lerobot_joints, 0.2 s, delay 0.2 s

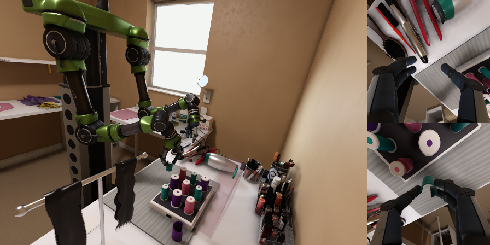R joints -16 6 108 -157 82 -35, 510 -51 132, 0 -1 -100, -58 -82 1, 23, tips 0 -22 145, 12 19 147, -12 18 146. L joints 5 7 115 31 -95 138, 523 200 178, 0 0 -100, 67 -74 0, 49, tips 0 33 145, 12 -32 146, -12 -33 147. Torso joints 616. Base. Camera 811 -703 593, -34 88 -32, 91 40 12
{"right_j1.pos": -16.3, "right_j2.pos": 6.1, "right_j3.pos": 108.4, "right_j4.pos": -156.6, "right_j5.pos": 82.1, "right_j6.pos": -34.9, "right_grip.pos": 19, "right_thumb_x.pos": 0.0, "right_thumb_y.pos": -22.0, "right_thumb_z.pos": 145.2, "right_index_x.pos": 11.5, "right_index_y.pos": 18.8, "right_index_z.pos": 146.9, "right_middle_x.pos": -11.5, "right_middle_y.pos": 18.3, "right_middle_z.pos": 146.4, "left_j1.pos": 4.5, "left_j2.pos": 7.5, "left_j3.pos": 114.9, "left_j4.pos": 30.7, "left_j5.pos": -94.6, "left_j6.pos": 137.9, "left_grip.pos": 39, "left_thumb_x.pos": 0.0, "left_thumb_y.pos": 33.5, "left_thumb_z.pos": 145.2, "left_index_x.pos": 11.5, "left_index_y.pos": -32.3, "left_index_z.pos": 146.1, "left_middle_x.pos": -11.5, "left_middle_y.pos": -32.6, "left_middle_z.pos": 146.7, "t1.pos": 616.0, "forward.pos": 0.0, "left.pos": 0.0, "turn_left.pos": 0.0}

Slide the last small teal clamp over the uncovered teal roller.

{"right_j1.pos": -14.4, "right_j2.pos": 23.1, "right_j3.pos": 92.4, "right_j4.pos": -152.0, "right_j5.pos": 87.4, "right_j6.pos": -42.5, "right_grip.pos": 7, "right_thumb_x.pos": 0.0, "right_thumb_y.pos": -15.9, "right_thumb_z.pos": 143.5, "right_index_x.pos": 11.5, "right_index_y.pos": 11.6, "right_index_z.pos": 144.9, "right_middle_x.pos": -11.5, "right_middle_y.pos": 14.1, "right_middle_z.pos": 144.9, "left_j1.pos": 4.5, "left_j2.pos": 7.4, "left_j3.pos": 115.0, "left_j4.pos": 30.7, "left_j5.pos": -94.7, "left_j6.pos": 137.9, "left_grip.pos": 39, "left_thumb_x.pos": 0.0, "left_thumb_y.pos": 33.2, "left_thumb_z.pos": 145.2, "left_index_x.pos": 11.5, "left_index_y.pos": -32.6, "left_index_z.pos": 146.1, "left_middle_x.pos": -11.5, "left_middle_y.pos": -32.4, "left_middle_z.pos": 146.7, "t1.pos": 616.0, "forward.pos": -0.1, "left.pos": 0.1, "turn_left.pos": 0.0}
